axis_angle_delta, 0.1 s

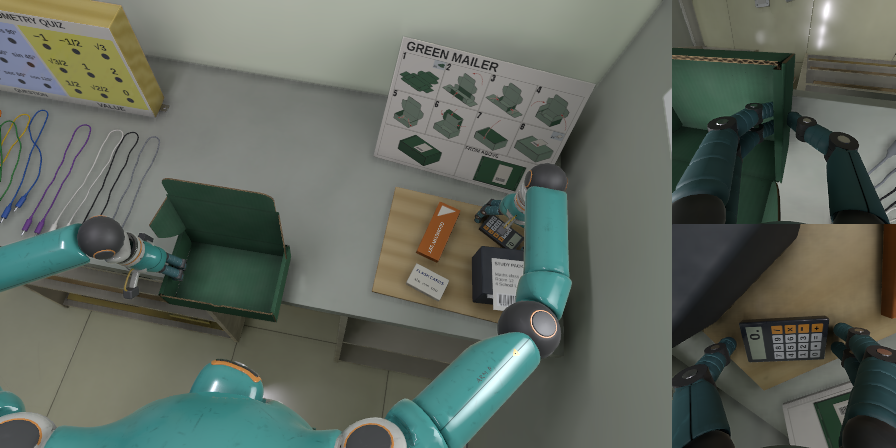R 530 -581 868, 0 -1 -100, 68 74 -1, 108, tips 0 -63 146, 12 62 147, -12 62 147. L 407 170 897, 9 -19 -98, 17 97 -18, 5, tips 0 10 144, 12 -12 146, -12 -12 145. Base. Camera 84 -167 1855, 42 -2 -91, 1 -100 3

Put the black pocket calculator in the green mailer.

right position: 0.0 0.0 0.0; gripper: 8.9; thumb: 0.0 1.3 0.0; index: 0.0 -1.1 0.0; middle: 0.0 -1.1 0.0
left position: 0.0 -0.1 0.0; gripper: 0.0; thumb: 0.0 -2.3 -1.4; index: 0.0 1.9 -0.9; middle: 0.0 1.8 -0.9
base: 0.0 0.0 0.0
